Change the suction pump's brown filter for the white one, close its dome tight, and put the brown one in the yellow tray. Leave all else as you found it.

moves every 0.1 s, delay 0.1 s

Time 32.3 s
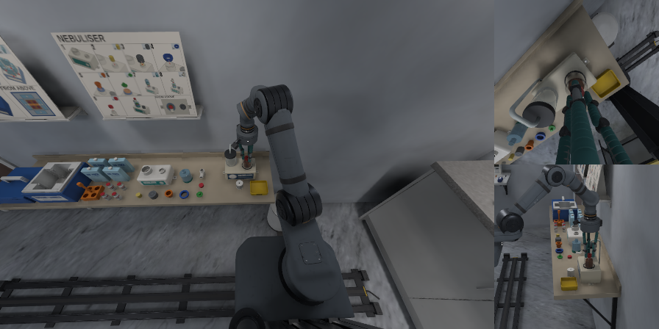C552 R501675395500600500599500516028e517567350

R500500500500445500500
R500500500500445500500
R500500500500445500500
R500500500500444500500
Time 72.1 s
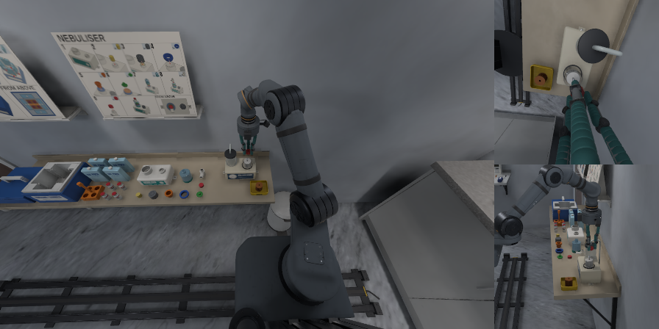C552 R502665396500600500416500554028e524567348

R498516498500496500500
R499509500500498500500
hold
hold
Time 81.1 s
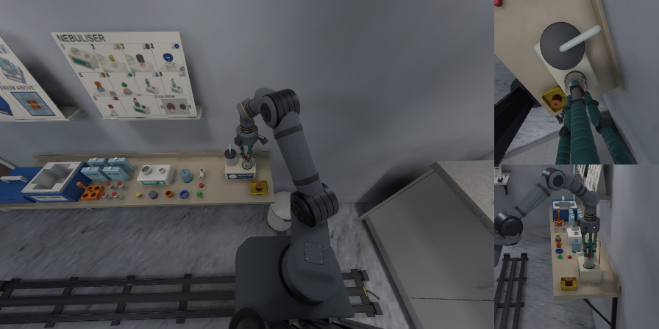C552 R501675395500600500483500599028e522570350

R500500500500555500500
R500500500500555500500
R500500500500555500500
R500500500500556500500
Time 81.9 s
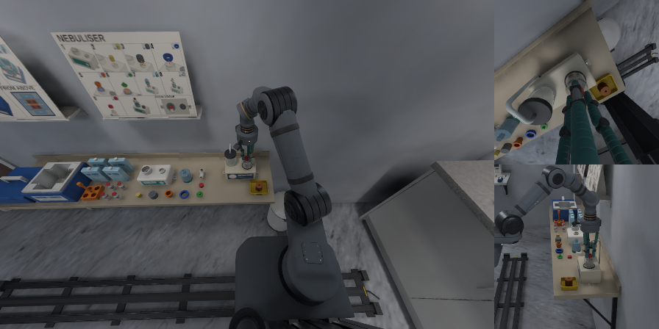C552 R501675395500600500600500508028e520569350

R500500500500555500500
R500500500500556500500
R500500500500556500500
R500500500500555500500
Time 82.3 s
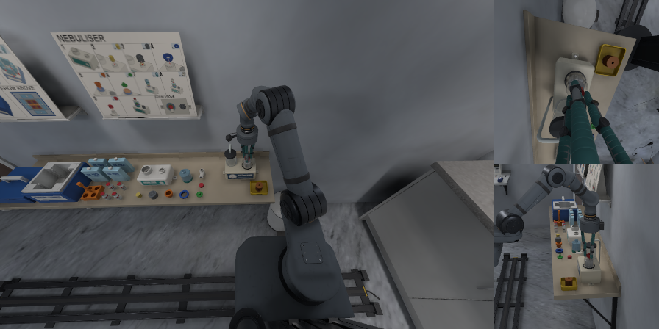C552 R501675395500600500573500431028e518568350

R500500500500555500500
R500500500500556500500
R500500500500556500500
R500500500500555500500
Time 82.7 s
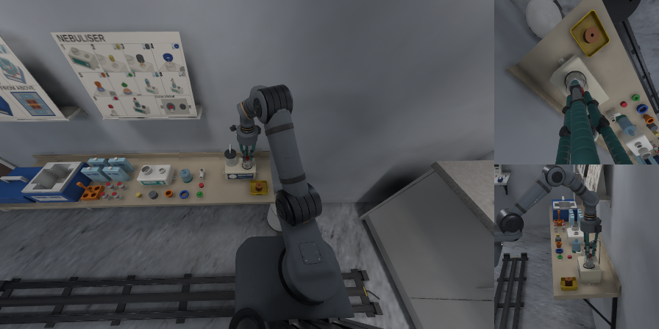C552 R501675395500600500498500400028e517567350

R500500500500555500500e500500500
R500500500500556500500
R500500500500556500500
R500500500500552500500
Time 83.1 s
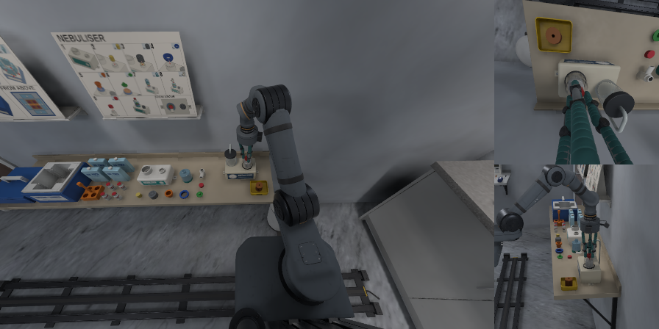C552 R501675395500600500425500434028e516567350

R500500500500532500500
R500500500500511500500
hold
hold
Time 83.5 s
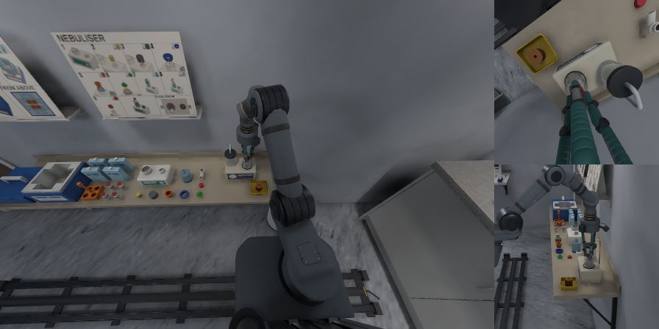C552 R501675395500600500402500478028e515567349

R500500500500496500510
R500500500500489500509
R500500500500473500500
R500500500500457500500
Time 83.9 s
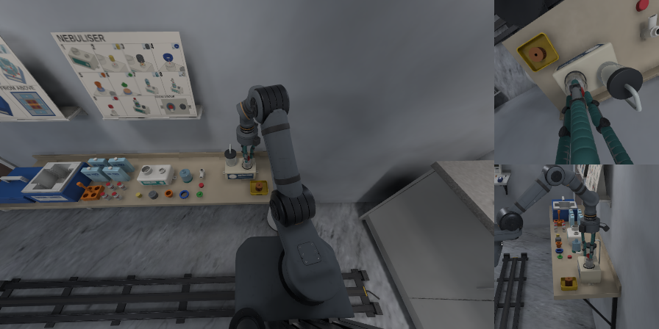C552 R501675395500600500404500471033e515567350

R500500500500449500500
R500500500500448500500
R500500500500448500500
R500499500500447500500
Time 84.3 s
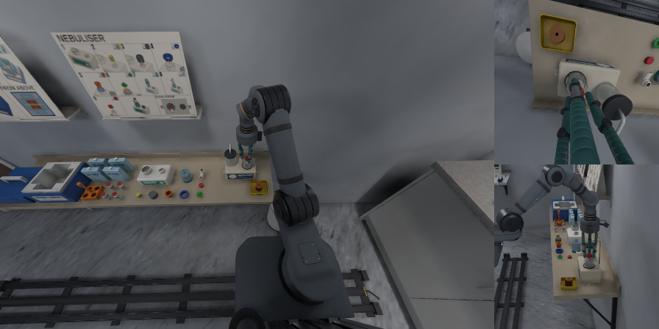C552 R501675395500600500446500416037e516567350

R500499500500447500500
R500500500499448500500
R500500500499448500500
R500500500500448501500
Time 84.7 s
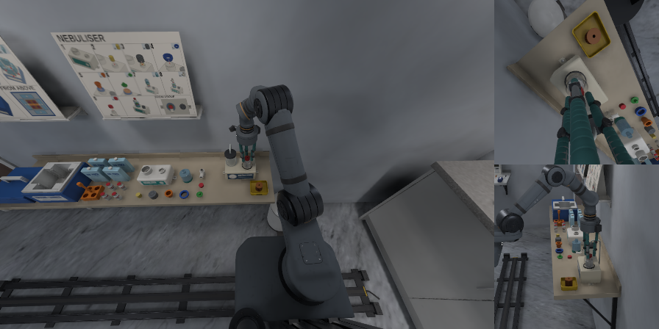C552 R501675395501600500522500402037e517568350

R501500500500448501500
R500500500500448500500
R500501500500448500500
R500501500500448500500
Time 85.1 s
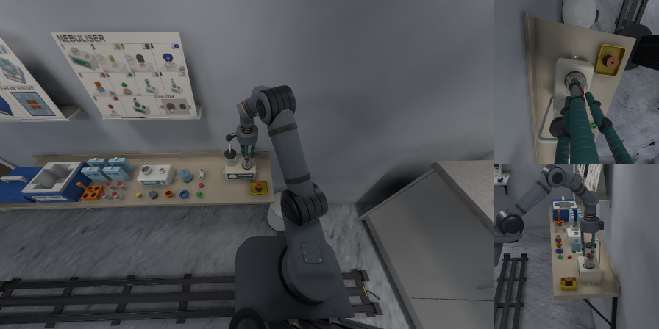C552 R501675395500600500584500446037e519568350

R500500500499448500500
R500499500499448500500
R500500500500447500500
R500500500500448500500
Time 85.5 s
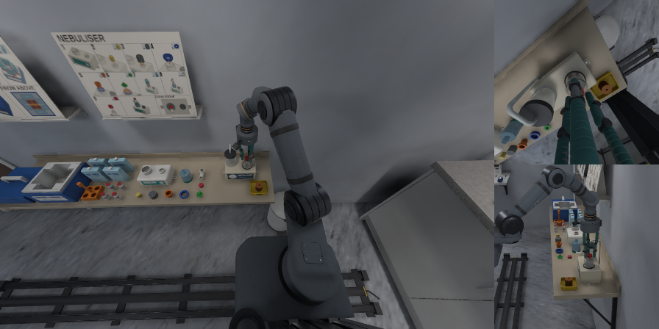C552 R501675395500600500597500522037e520569350

R500500500500448500500
R500500500500448500500
R500500500500448500500
R500500500500448500500
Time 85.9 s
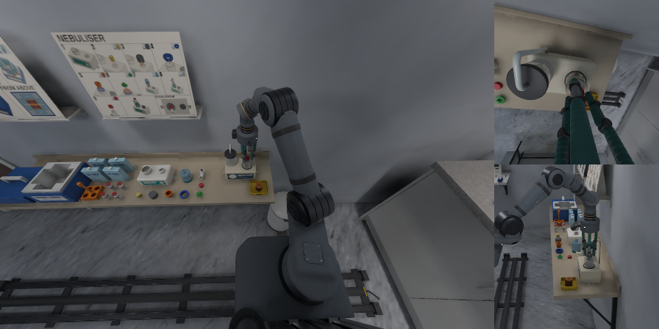C552 R501675395500600500553500585037e521569350

R500500500500448500500
R500500500500447500500
R500500500500447499500
R500501500500448499500
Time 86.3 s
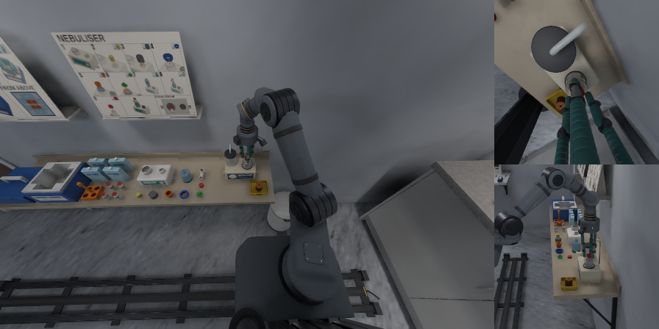C552 R501675394499600500477500597037e522570350

R500501500500448500500
R500500500500448500500
R501499501500448500500
R500500500500452500484
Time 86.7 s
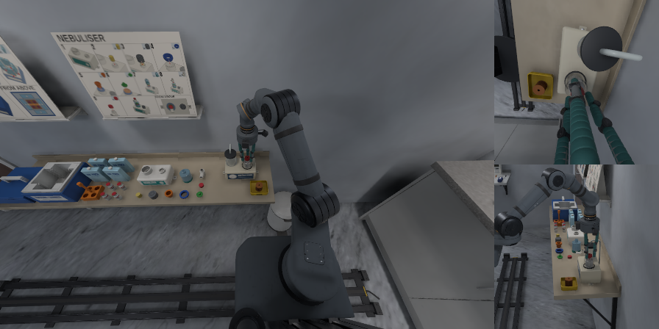C552 R501675394500600500415500553037e522571350

R499500500500477500500
R500500500500505500500
R500500500500531500500
R500500500500548500500
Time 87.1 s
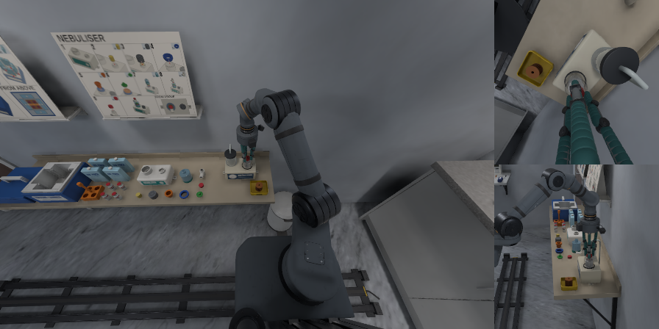C552 R501675395500600500402500520028e523571350

R500500500500554500492
R500500500500555500500
R500500500500555500500
R500500500500555500504e501501500
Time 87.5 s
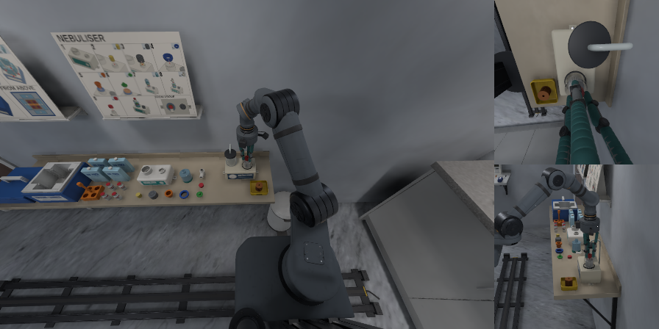C552 R501675395500600500443500582028e522570350

R500500500500555500500
R500500500500556500500
R500500500500555500500
R500500500500555500500
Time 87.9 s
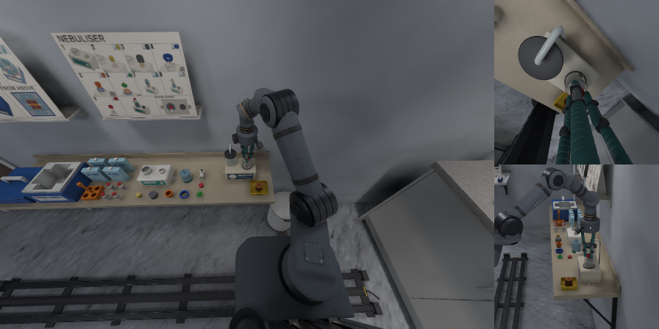C552 R501676395500600500523500597028e521570350

R500500500501556500500
R500500500501556500500
R500500500500555500500
R500500500500555500500
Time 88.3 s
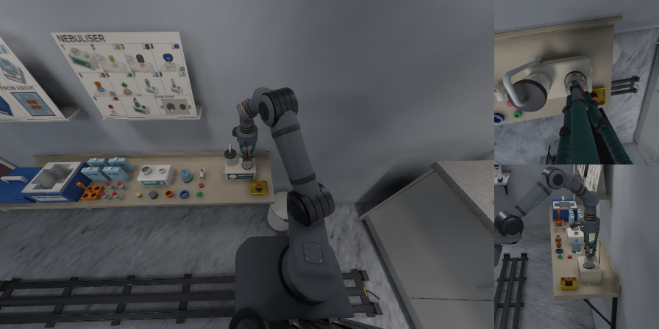C552 R501676395500600500587500549028e520570350

R500500500500555500500
R500500500500556500500
R500500500500556500500
R500500500501555500500
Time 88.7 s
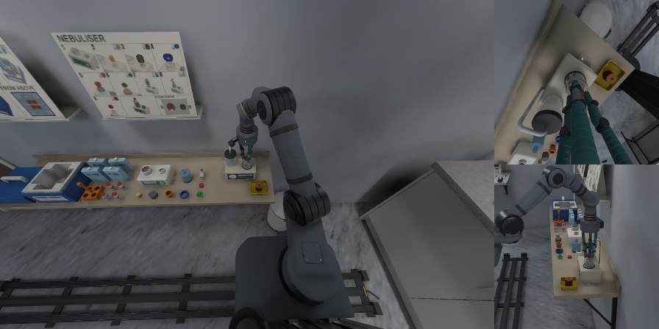C552 R501676395500600500595500468028e519569350

R500500500501556500500
R500500500500555500500
R500500500500555500500
R500500500500556500500
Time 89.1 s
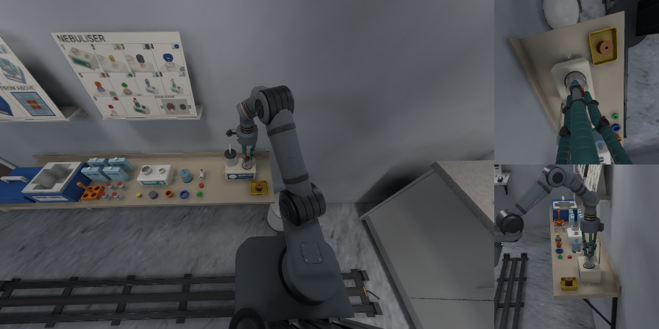C552 R501676395500600500540500408028e518568350

R500500500500556500500
R500500500501555500500
R500500500501555500500
R500500500500555500500
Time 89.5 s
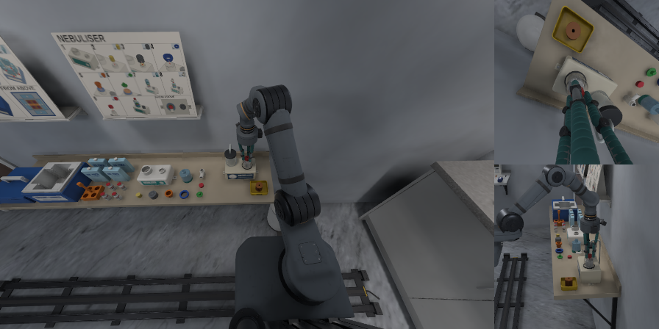C552 R501676395500600500459500409028e516567350

R500500500500555500500
R500500500500551500500
R500500500500532500500
R500500500500511500500
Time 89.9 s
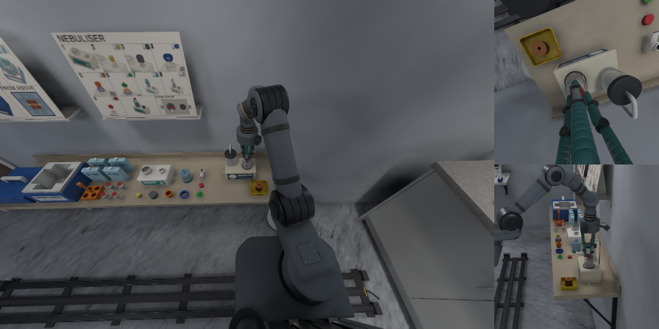C552 R501676395500600500406500467028e514567350

R500500500500502500500
hold
R500500500500499500510
R500500500500494500509
